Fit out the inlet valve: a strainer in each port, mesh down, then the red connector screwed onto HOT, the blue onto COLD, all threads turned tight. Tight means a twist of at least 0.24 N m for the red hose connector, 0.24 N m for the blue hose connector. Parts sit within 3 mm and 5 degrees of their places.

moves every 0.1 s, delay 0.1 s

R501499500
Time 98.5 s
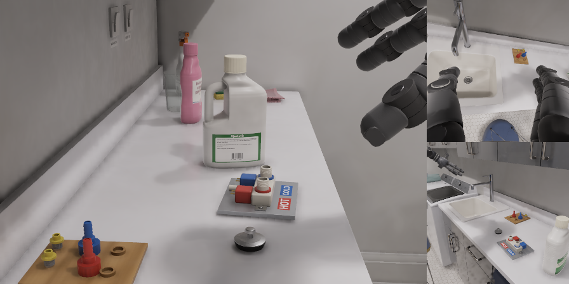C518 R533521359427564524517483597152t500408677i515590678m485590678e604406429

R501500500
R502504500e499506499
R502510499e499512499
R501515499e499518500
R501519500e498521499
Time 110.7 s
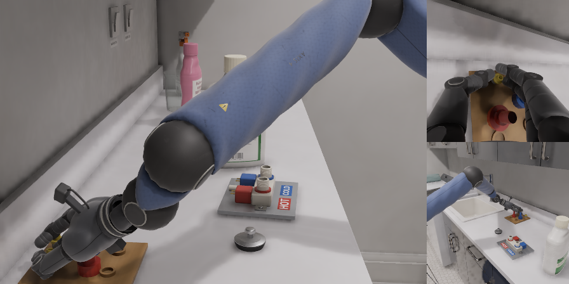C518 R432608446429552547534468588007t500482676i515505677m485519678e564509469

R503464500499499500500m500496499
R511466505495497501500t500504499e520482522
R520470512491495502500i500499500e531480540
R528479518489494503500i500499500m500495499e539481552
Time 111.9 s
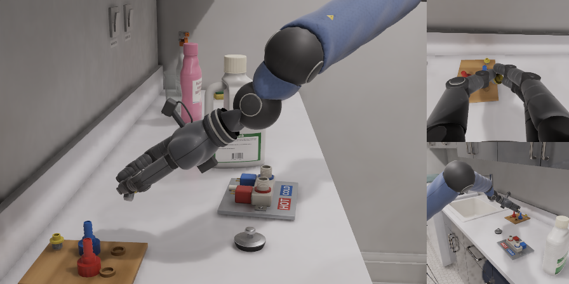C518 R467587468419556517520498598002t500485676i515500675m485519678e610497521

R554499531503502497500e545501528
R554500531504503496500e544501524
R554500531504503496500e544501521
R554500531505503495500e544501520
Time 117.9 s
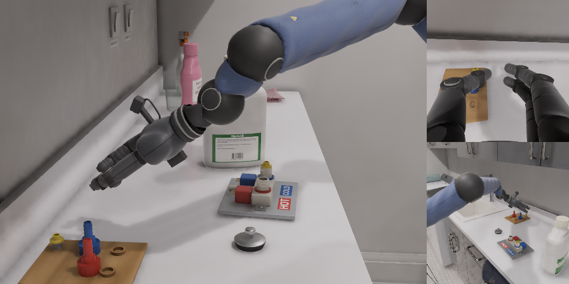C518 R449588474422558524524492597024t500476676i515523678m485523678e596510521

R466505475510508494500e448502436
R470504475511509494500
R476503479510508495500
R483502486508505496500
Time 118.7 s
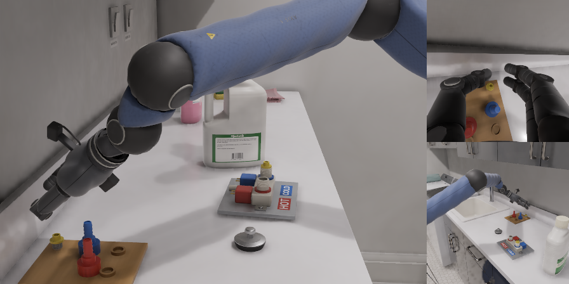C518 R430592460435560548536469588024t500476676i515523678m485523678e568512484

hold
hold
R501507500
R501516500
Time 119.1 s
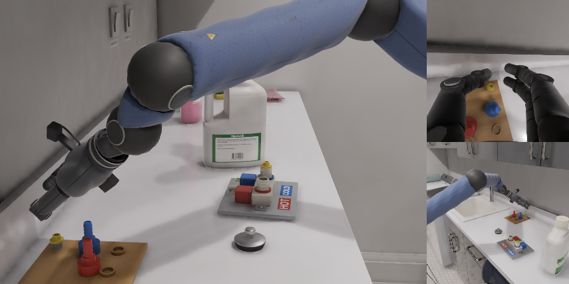C518 R430592460435560548536469588024t500476676i515523678m485523678e568512483

R501525500
R502528500
R502526500500500501500
R501519499
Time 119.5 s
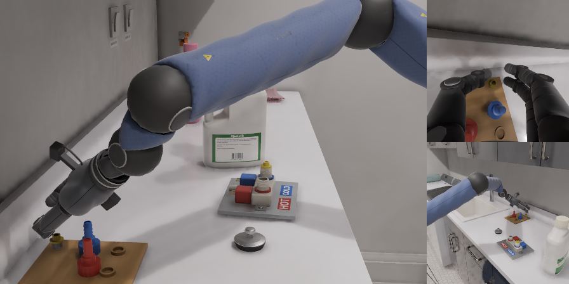C518 R430602461436560548536469588024t500476676i515523678m485523678e566517484

R501514499
R501511499
R501506499
hold
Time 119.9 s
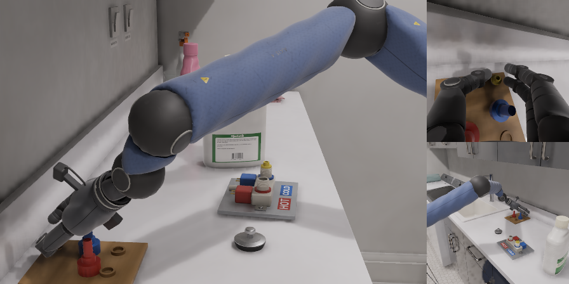C518 R430608461435559548537470588024t500476676i515523678m485523678e564520485

hold
Rt500503500i500496500m500496500
Rt500504500i500495500m500495500
Rt500504500m500495500
Rt500504500i500495500m500495500
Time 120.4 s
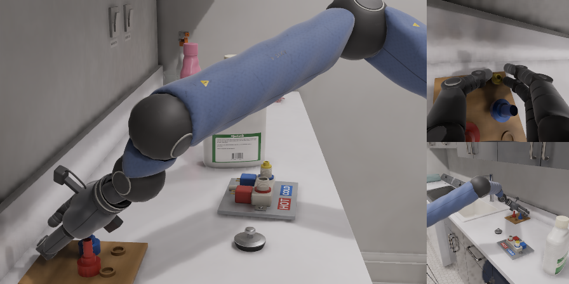C518 R430610461435559548537470588020t500478676i515520678m485521678e564521486

Rt500499500i500495500m500500499
Ri500495500m500500499
Ri500495500
Ri500495500
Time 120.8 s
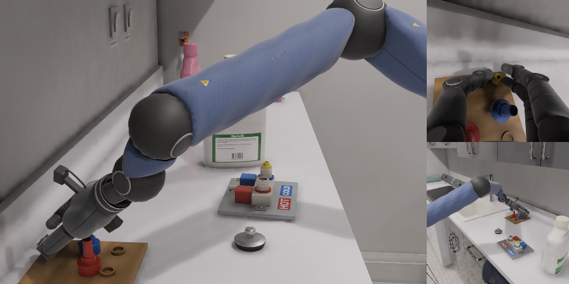C518 R430610461435559548537470588017t500478677i515515678m485520678e564521486

Ri500495500
Ri500495500
Rt500502499i500499499m500499499
Rt500506498i500497498m500495499
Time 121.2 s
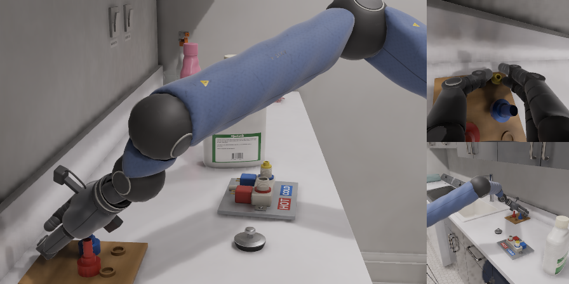C518 R430610461435559548537470588014t500478677i515509678m485520678e564521486

Rt500510497i500495497m500493498
Rm500492498
hold
Rm500490497
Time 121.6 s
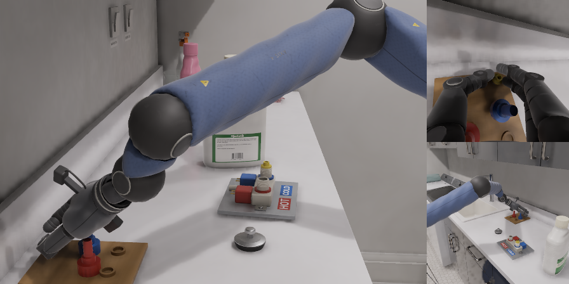C518 R430610461435559548537470588008t500482675i515505676m485520678e564521486

Ri500499500
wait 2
R501490499
R501479498
R501469498
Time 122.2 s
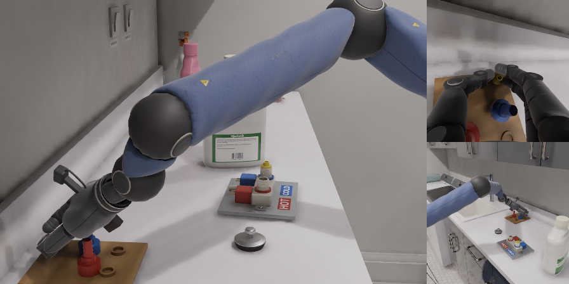C518 R430609461435559548537469588007t500482675i515503675m485520678e564520486

R503464499499500500500
R511465502496498502500
R520469507493495505500e530484538
R530480511490493506500e541485552
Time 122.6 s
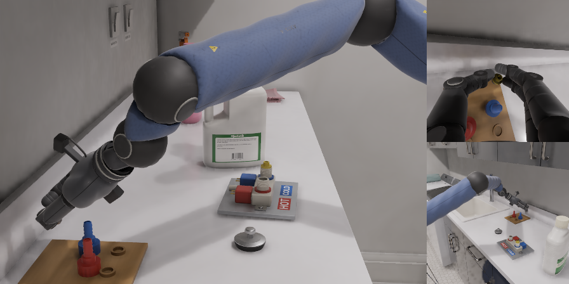C518 R432595461434559546536472589007t500482675i515503675m485520678e569514488

R535487512488491507500e546494561
R538492512488491507500e550505568
R546494515490492506500e553510567
R555495518492493504500e557510563
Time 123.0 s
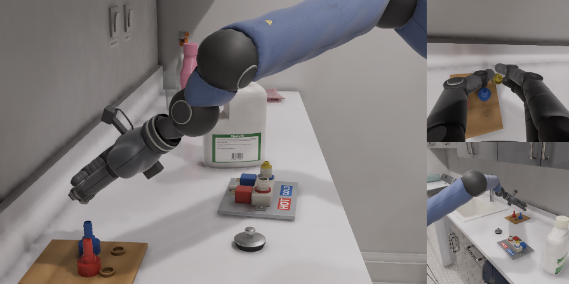C518 R445589466424558529528489595007t500482675i515503675m485520678e588509512

R560495519496495502500e557508554
R561496519499497501500e553505542
R560499518501498499500e548503533
R559499518503499497500e545501527
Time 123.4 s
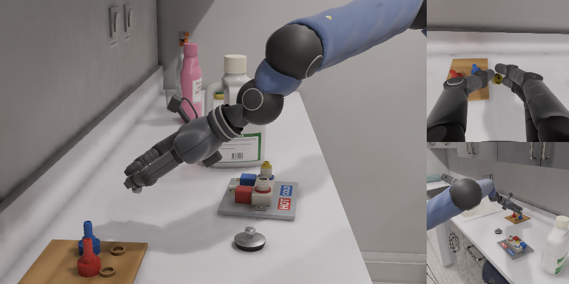C518 R466587474420556519521497598007t500482675i515503675m485520678e611511534

R559500518504500496500i500499500m500489496e543499522
R560501518505501495500e542498519
R560500518505501494500e541498517
R559500518505501493500e541499515
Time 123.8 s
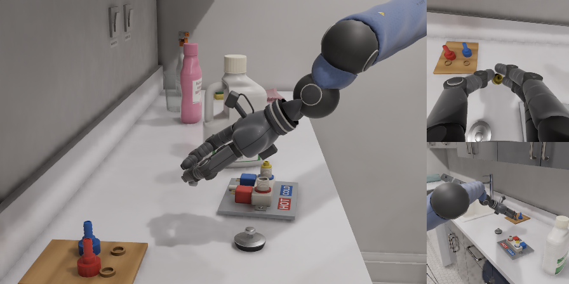C518 R491587482421558521520492598007t500482675i515503675m485520678e630510544

R559502519504501491500e542500514
R560503519503501490500e543503513
R559504519503501488500e541503512
R557505518502501486500e538502508
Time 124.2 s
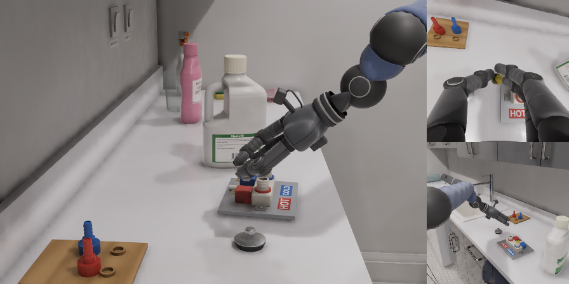C518 R516588491427563525519485597007t500482675i515502675m485520678e649510550

R550505515501501485500e534497504
R542505513500502486500e527498503
R532504509500501488500
R522503506500501490500
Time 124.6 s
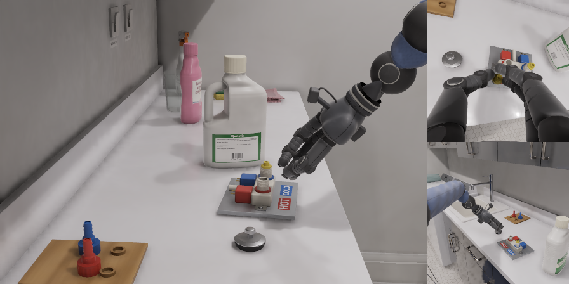C518 R541591499441576527517479596007t500482675i515502675m485520678e663509553

R513502504500501494500
R505500501500501497500
hold
hold
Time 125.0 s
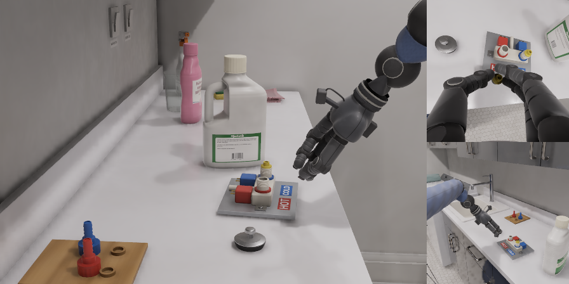C518 R547592501448581527515478596007t500482675i515502675m485520678e666510553

R494499501502500502500
R486499505505499505500
R478498509507499508500e493506503
R474498511508499510500e492506503
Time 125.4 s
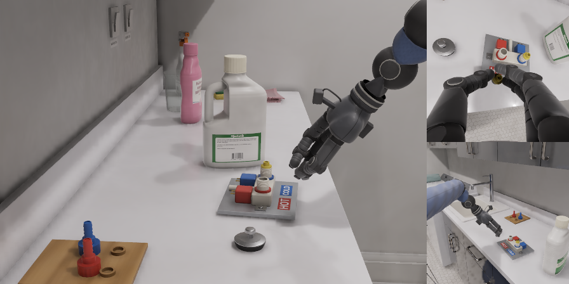C518 R544592503445579529516475596007t500482675i515502675m485520678e664509553

R473498511508499511500e491508503
R473498510508499511500e489510504
R476498509508499510500e490511505
R481500507507499509500e491510505
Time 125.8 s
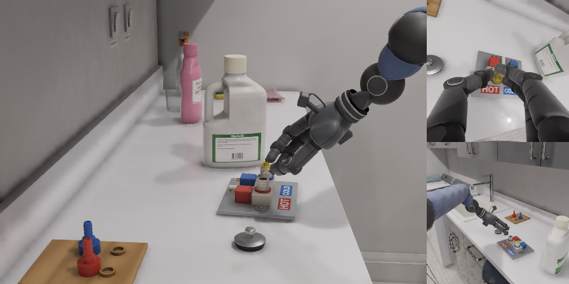C518 R532592508435567536519468593007t500482675i515502675m485520678e659511553

R489504504
R496508501502500503500t500505499m500488496
R499510499
R500510498
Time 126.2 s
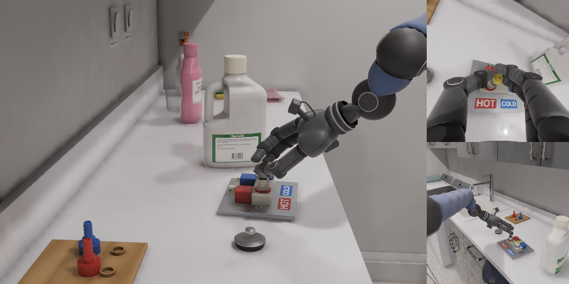C518 R526593511430559540521464591007t500482676i515502675m485520678e655513553

R501510498501499500500t500507498
R501509499t500506498m500491497
Rt500502499m500497499
R500501498499500500500t500499500i500501500m500501500
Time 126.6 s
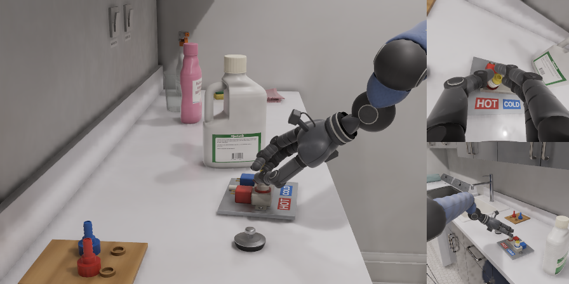C518 R526599511429558540520463590007t500481676i515502675m485519678e653515554

Rt500497500i500503500m500502500
Rt500496500i500504500m500502500
R501498498t500495500i500505500m500503499
Ri500516502m500505500
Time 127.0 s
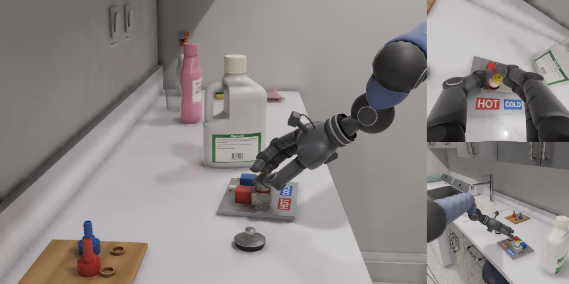C518 R526599511429559539520463591012t500478676i515504675m485522678e653516555

Rt500499500i500516502m500503500
Ri500513502m500500501
R499494497500501501500t500494500i500514501m500505500
R497487494499501501500t500490500i500514501m500509500
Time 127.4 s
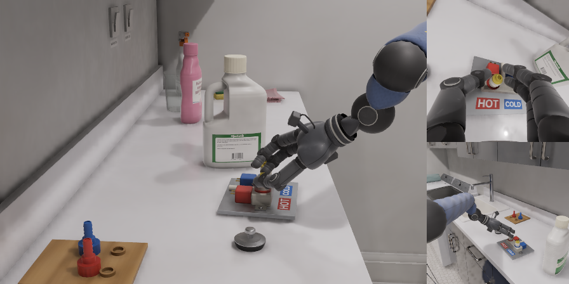C518 R526599510429559539520463591024t500475676i515519677m485525678e653516555

R489483486496501501500e496491494
R477484474491501501500m500505500e484488489
R466487463488502501500e471487485
R461492456486502501500e464490483
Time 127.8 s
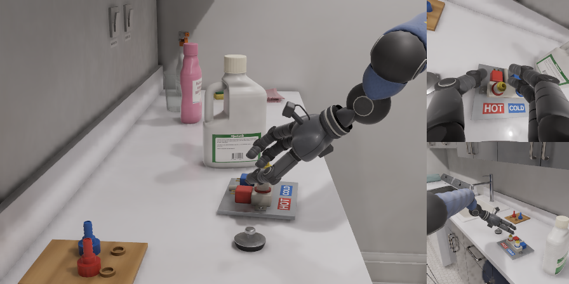C518 R521594505429560537522470593044t500466677i515532678m485533678e649511551

R458494453484502501500e463494483
R458495453484503501500e462497483
R458497453484503501500e461499482
R458500453485503500500
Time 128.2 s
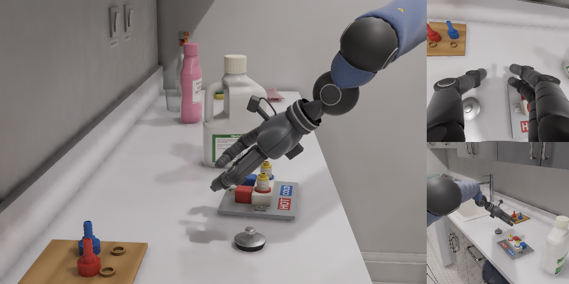C518 R503592486430566526527491596045t500465677i515533678m485533678e632505541

R458502453486504498500
R458505453486504495500
R457507453486505492500e453505472
R457508454486505490500e451506467
